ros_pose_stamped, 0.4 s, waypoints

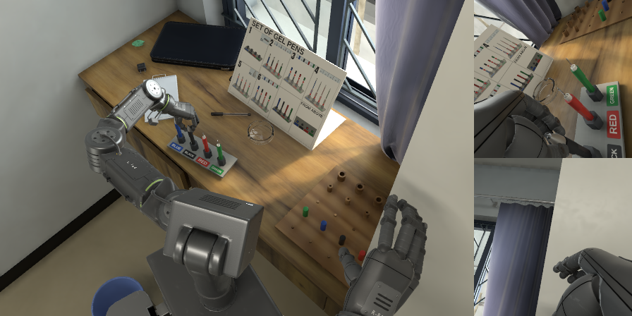R 234 -120 1640, 53 74 -42, 65 -3 76, 81, tips 13 -10 103, 18 89 104, 3 90 105, -11 90 102, -24 88 86. L 246 668 1005, 0 0 -100, -92 39 0, 7, tips 14 -29 104, 20 -49 106, 5 -48 105, -8 -34 52, -17 -34 47. Base. Camera 5 -276 2165, 22 53 -82, 87 -49 -8
right_pose: {position: {x: 0.2337, y: -0.1203, z: 1.6403}, orientation: {x: 0.473, y: 0.698, z: 0.538, w: 0.014}}
right_gripper: {position: 0.0806}
right_thumb: {thumb_x: 0.0126, thumb_y: -0.0104, thumb_z: 0.1033}
right_index: {index_x: 0.0177, index_y: 0.0890, index_z: 0.1043}
right_middle: {middle_x: 0.0033, middle_y: 0.0896, middle_z: 0.1053}
right_ring: {ring_x: -0.0105, ring_y: 0.0899, ring_z: 0.1022}
right_little: {little_x: -0.0237, little_y: 0.0879, little_z: 0.0858}
left_pose: {position: {x: 0.2460, y: 0.6675, z: 1.0050}, orientation: {x: -0.551, y: 0.834, z: 0.000, w: 0.000}}
left_gripper: {position: 0.0067}
left_thumb: {thumb_x: 0.0137, thumb_y: -0.0291, thumb_z: 0.1044}
left_index: {index_x: 0.0200, index_y: -0.0489, index_z: 0.1056}
left_middle: {middle_x: 0.0053, middle_y: -0.0479, middle_z: 0.1055}
left_ring: {ring_x: -0.0080, ring_y: -0.0339, ring_z: 0.0522}
left_little: {little_x: -0.0175, little_y: -0.0338, little_z: 0.0469}
base: {forward: 0.0000, left: 0.0000, turn_left: 0.000}

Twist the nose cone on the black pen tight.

right_pose: {position: {x: 0.2363, y: -0.1197, z: 1.6399}, orientation: {x: 0.474, y: 0.697, z: 0.538, w: 0.013}}
right_thumb: {thumb_x: 0.0125, thumb_y: -0.0103, thumb_z: 0.1033}
left_pose: {position: {x: 0.2473, y: 0.6682, z: 1.0060}, orientation: {x: -0.567, y: 0.824, z: 0.002, w: 0.000}}
left_gripper: {position: 0.0107}
left_thumb: {thumb_x: 0.0138, thumb_y: -0.0266, thumb_z: 0.1048}
left_index: {index_x: 0.0203, index_y: -0.0513, index_z: 0.1060}
left_middle: {middle_x: 0.0053, middle_y: -0.0503, middle_z: 0.1061}
left_ring: {ring_x: -0.0081, ring_y: -0.0339, ring_z: 0.0521}
left_little: {little_x: -0.0172, little_y: -0.0338, little_z: 0.0468}
base: {forward: 0.0001, left: -0.0001, turn_left: 0.000}
